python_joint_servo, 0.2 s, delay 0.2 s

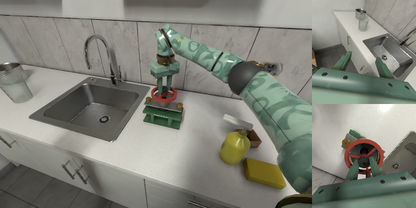R joints 93 39 -73 66 -145 129 161, 588 -317 1074, 1 -1 -100, 1 100 -1, 31. L joints 52 46 -25 129 67 -116 -96, 545 287 1170, 86 7 -50, 9 -100 1, 72. Torso joints 350. Base. Head -28 38. Camera 138 -40 1399, 70 -36 -62, -46 -89 0
right.servo_j([1.621, 0.676, -1.268, 1.160, -2.538, 2.245, 2.805])
right.gripper.move(0.031)
left.servo_j([0.902, 0.795, -0.428, 2.258, 1.173, -2.025, -1.673])
left.gripper.move(0.072)
torso.move(0.350)
base.move(0.000, 0.000, 0.000)
head.move(-0.482, 0.665)

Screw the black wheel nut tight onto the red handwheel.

right.servo_j([1.633, 0.681, -1.296, 1.160, -2.503, 2.220, 2.648])
right.gripper.move(0.046)
